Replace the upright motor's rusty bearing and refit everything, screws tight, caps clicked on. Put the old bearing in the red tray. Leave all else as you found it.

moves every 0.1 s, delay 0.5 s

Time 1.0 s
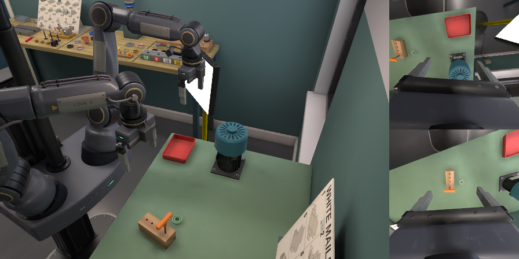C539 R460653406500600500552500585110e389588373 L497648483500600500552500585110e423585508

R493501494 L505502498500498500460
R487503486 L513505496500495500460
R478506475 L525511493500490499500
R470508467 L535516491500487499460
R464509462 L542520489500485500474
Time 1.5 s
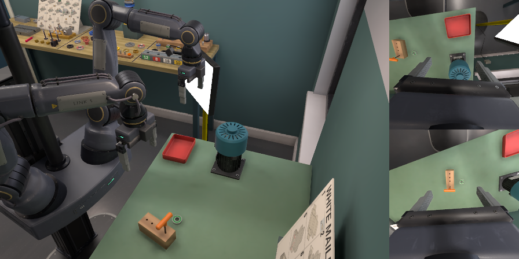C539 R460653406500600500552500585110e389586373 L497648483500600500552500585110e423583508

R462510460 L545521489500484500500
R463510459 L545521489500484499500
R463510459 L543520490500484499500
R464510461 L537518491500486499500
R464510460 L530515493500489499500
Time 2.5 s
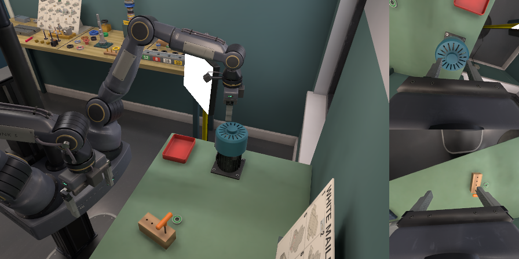C539 R429662370500600500552499585110e353583369 L534666474499600500509500600058e460593493

R474507471
R482505480
R488503488
R494500495
hold
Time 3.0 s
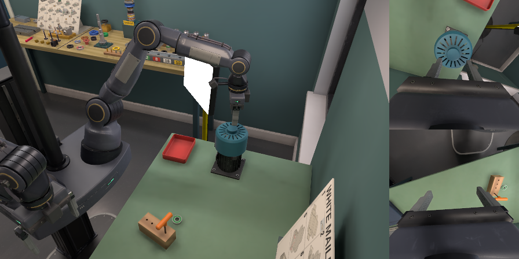C539 R412668351500600500552499585110e342583373 L537669474500600500506500600058e462594492

hold
R499500500
R499500500
hold
hold
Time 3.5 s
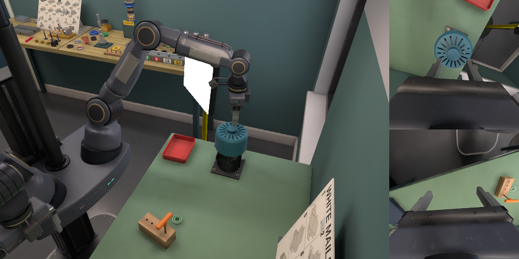C539 R405669343500600500552500585110e339583376 L537669474500600500506500600058e462594492

L498498501
hold
R498499501
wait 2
R499500500 L498506499
L498514499
L497522499
L497526498
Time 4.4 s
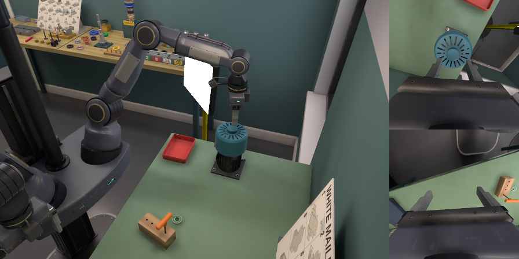C539 R405669343500600500552500585110e339584376 L537669474500600500506500600058e462594492

L497521499
L498515500
L499509500
L499506500
hold
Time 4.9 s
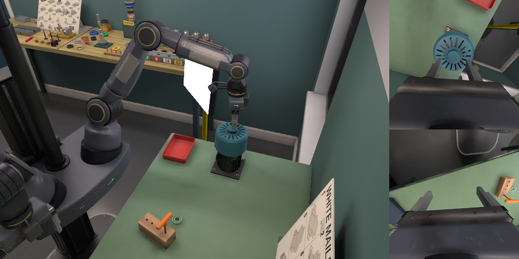C539 R405669343500600500552500585110e339584376 L536676473500600500506500600058e463595492

hold
L499499500500500500460
L499498500500500500460
L499498500500500500460
hold
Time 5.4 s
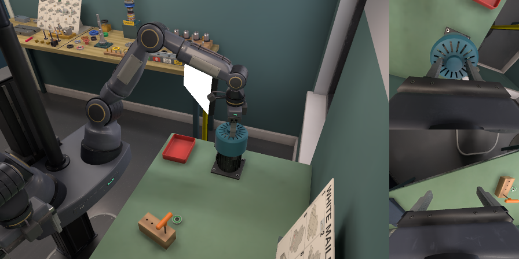C539 R405669343500600500552500585110e339583376 L536682473500600500506500600058e465596492

L499498500500500500460
L499499500500500500460
hold
hold
hold
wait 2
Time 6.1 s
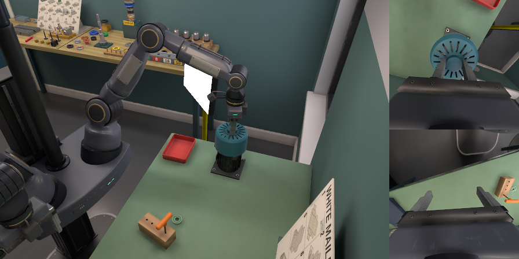C539 R405669343500600500552500585110e339584376 L536682473500600500506500600039e465596491

L499496500
L499493500
L499489500
L499485500
L499478500
L498471500
L498470500
L499465500
L499464498
L499469494
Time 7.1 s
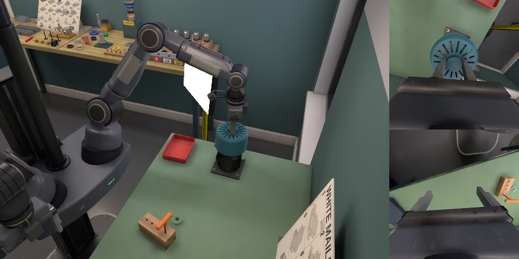C539 R405669343500600500552500585110e339583376 L536677473500600500506500600039e463595492

L500481481
L501494466
L502502454
L503504449
L503510451
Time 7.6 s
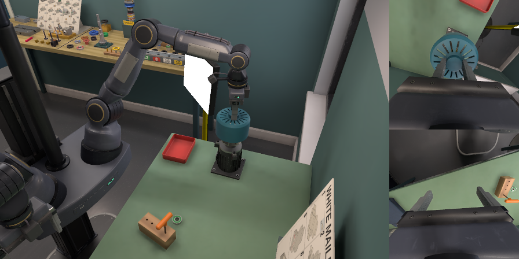C539 R405669343500600500552500585110e339583376 L536661472500600500506500600039e460593491

L502518458
L501530468
L500541474
L500549481e515515490
L500551486
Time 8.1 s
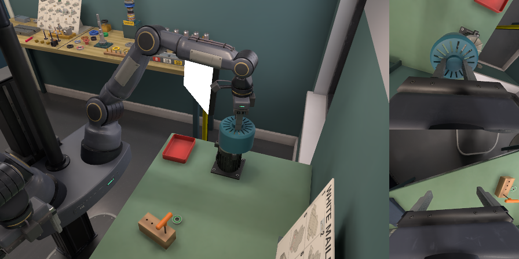C539 R405669343500600500552500585110e339584376 L538662448500600500506500600039e466596481

L500551489
L499550489
L499545490
L499540492
L500529495
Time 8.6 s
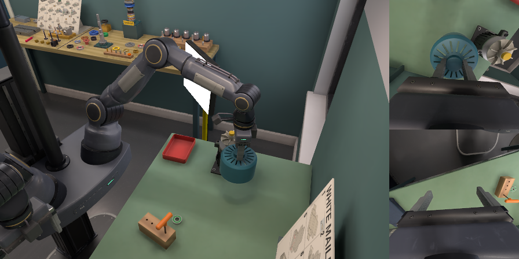C539 R405670343500600500552500585110e339584376 L538682436500600500506500600039e472602474

L500518498
L499510500
L498507501
L499502501
hold
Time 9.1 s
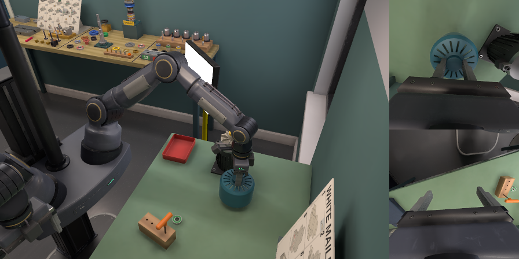C539 R405669343500600500552500585110e339584376 L539708430500600500506500600039e480613468

hold
L500499500500500500519
hold
hold
hold
hold
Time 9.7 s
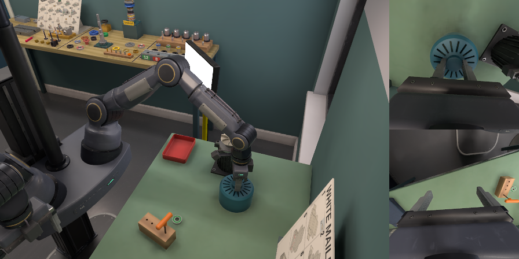C539 R405669343500600500552500585110e339584376 L539712430500600500506500600039e481614467

hold
hold
hold
L499493501500500500480
L499485501
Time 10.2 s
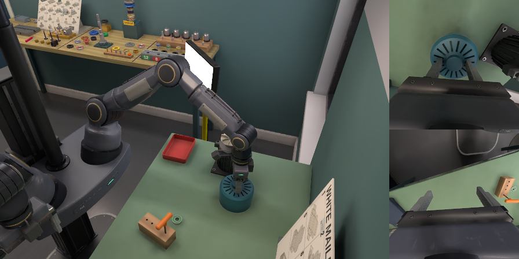C539 R405669343500600500552500585110e339584376 L539712430500600500506500600058e481614467

L499475504
L498469508
L497465519
L497464528
L497463534
L496465534
L497469536
L497475539
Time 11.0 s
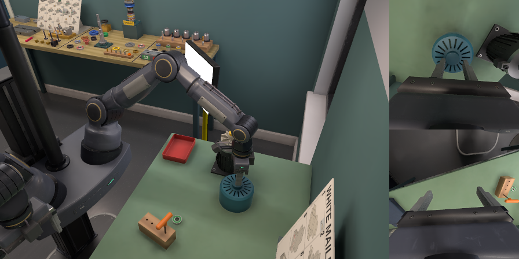C539 R405669343500600500552500585110e339584376 L539701432500600500506500600038e477608471

L496484543
L496492546
L497497543
L497501533
L497508521
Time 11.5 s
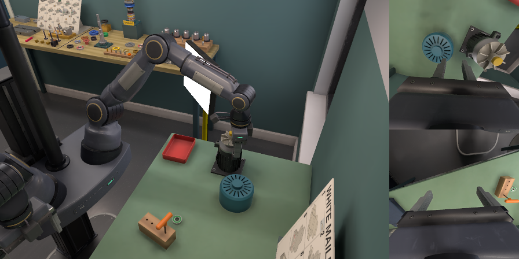C539 R405669343500600500552500585110e339584376 L537683450500600500506500600038e469599483

L498514510
L499514504
L499510501
L499504500
hold
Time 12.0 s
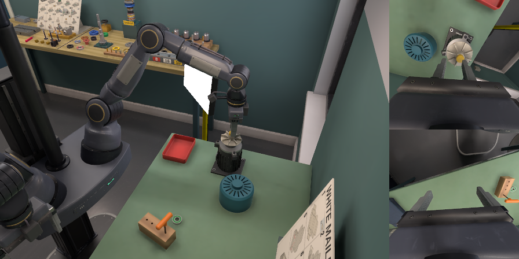C539 R405669343500600500552500585110e339584376 L536681471500600500506500600038e465596492

hold
L500499501500500500462
hold
hold
hold
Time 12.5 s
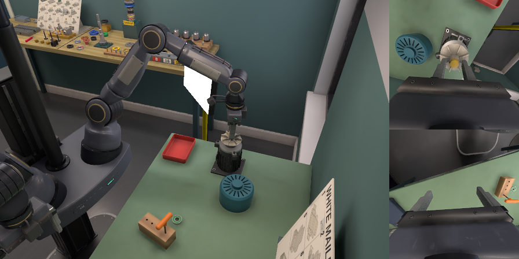C539 R405669343500600500552500585110e339584376 L536686473500600500506500600038e466597492

hold
hold
hold
hold
hold
L499497500
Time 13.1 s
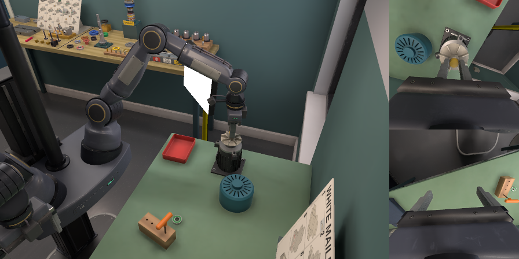C539 R405669343500600500552500585110e339584376 L536686473500600500506500600021e466597491

L499494500
L499491500
L499487500500501499500
L496485502
L493486504500503500500
L486492510500508500500
L479500515500512500500
L474504519500514500500
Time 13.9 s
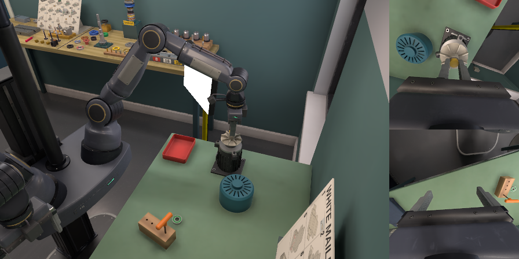C539 R405669343500600500552500585110e339584376 L536683473500600500507500600021e465596492

L472508519500515501500
L474517518500514501500
L476527517500513500500
L479537515500511500500
L482543512500509500500
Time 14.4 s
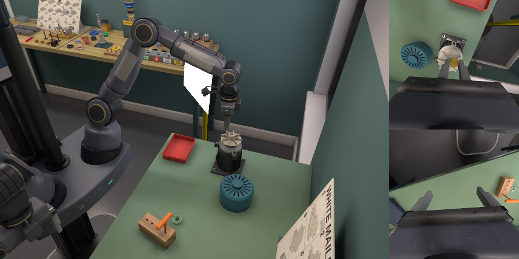C539 R405669343500600500552500585110e339584376 L528681479501600500523500597021e457592497

L484547511500509500500
L485547511500508500500
L486547510500507500500
L488547508500506500500
L492540505500504500500e522518503
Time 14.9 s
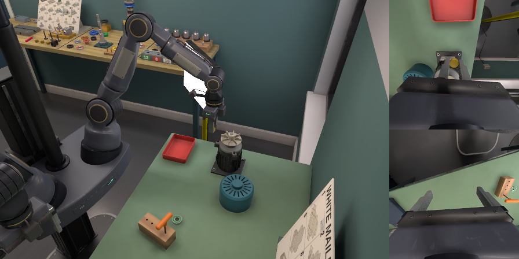C539 R405669343500600500552500585110e339584376 L516697487500600500544500590021e455591501

L495533503500502499500
L497524502
L498516501
L499510500500500500500
L499506500
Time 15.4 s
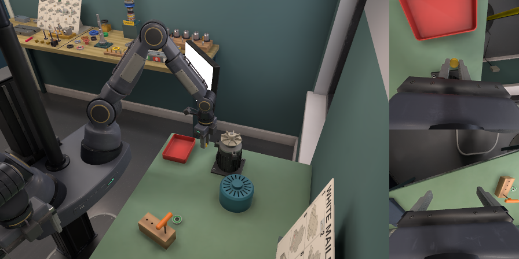C539 R405669343500600500552500585110e339584376 L510722492499600500555500584021e466600502

L500503500
hold
hold
L499499500500500500517
hold
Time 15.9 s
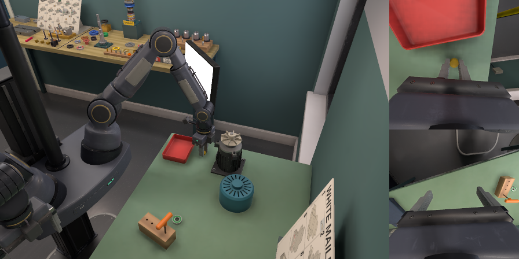C539 R405669343500600500552500585110e339584376 L509731492500600500556500583021e472605501

hold
hold
hold
hold
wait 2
L500492501500500500504
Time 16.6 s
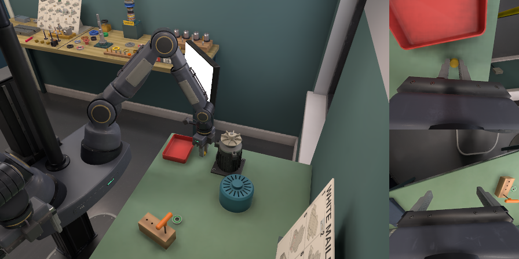C539 R405669343500600500552500585110e339584376 L509732492500600500555500583028e472605501

L500483500
L501469499500499500500
L502458497500498500500
L507452494500496500500
L511449491500494500500
L513449490500492500500
L514450490500491500500
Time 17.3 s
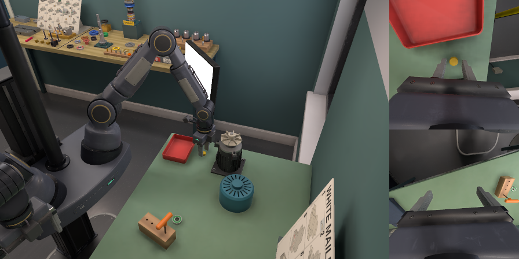C539 R405669343500600500552500585110e339584376 L510727492500600500555500583042e467601502

L515452489500490500500
L517456487500490500500
L519465485500489500500
L522475484500487500500
L525485482500485500500
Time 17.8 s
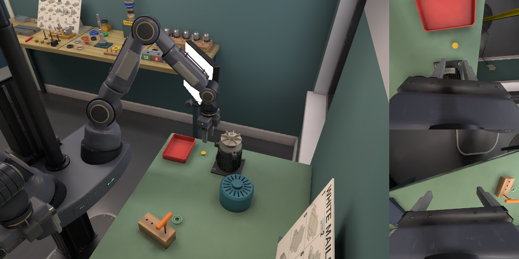C539 R405669343500600500552500585110e339584376 L514703488500600500548500588042e457593501

L526493481500485500500
L523499482500486500500
L518505486500489499500
L510513493500494499500
L504519498
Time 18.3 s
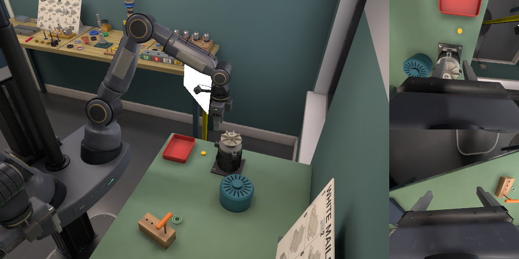C539 R405669343500600500552500585110e339584376 L526682480500600500526500597042e458592497

L500517500
L499511500
hold
L499501501
hold
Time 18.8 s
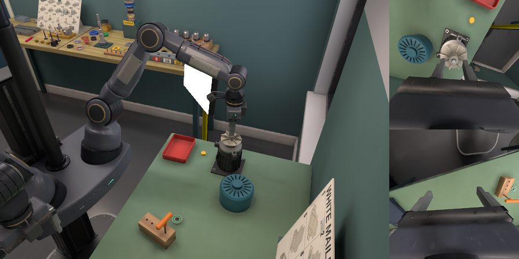C539 R405669343500600500552500585110e339584376 L536685473500600500507500600042e466597492

hold
L499499500500499500460
L499499500500499500460
L499499500500500500460
L499499500500500500462
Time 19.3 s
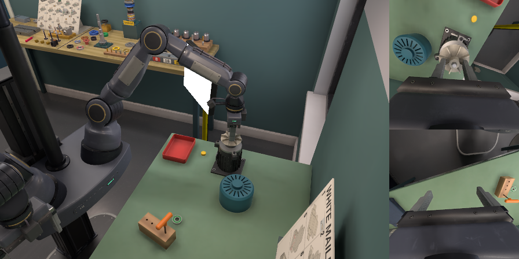C539 R405669343500600500552500585110e339584376 L536689473500600500507500600042e467598491

hold
hold
hold
hold
hold
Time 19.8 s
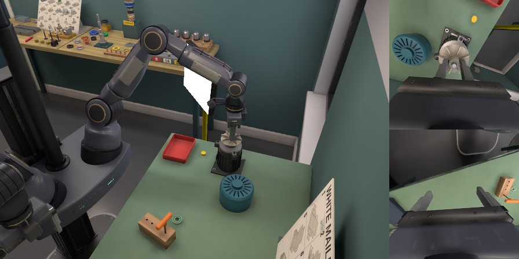C539 R405669343500600500552500585110e339584376 L536689473500600500506500600025e467598491

hold
L499496500
L499492500
L499485500
L499478500
L499473500
L499472499
L496469494
L492473487500499500500
L486489474500497500500
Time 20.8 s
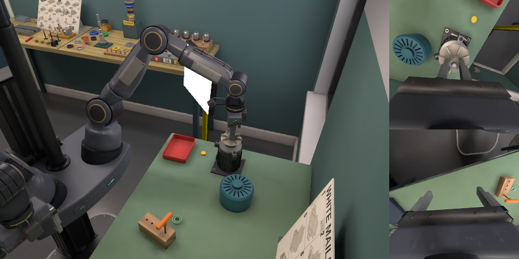C539 R405669343500600500552500585110e339584376 L536687473499600501506499600025e466597492

L482509463500495500500
L479518457500494500500
L478521456500494500500
L479522457500495500500
L478525457500495500500
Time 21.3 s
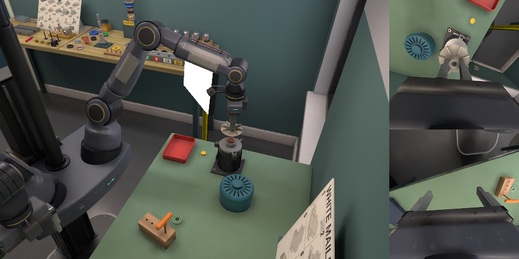C539 R405669343500600500552500585110e339584376 L534674469501600500505500600025e461593491

L479525458499495500500
L480525458499495500500e509507480
L480525459500495500500
L479525460500495500500
L482525465500495500500
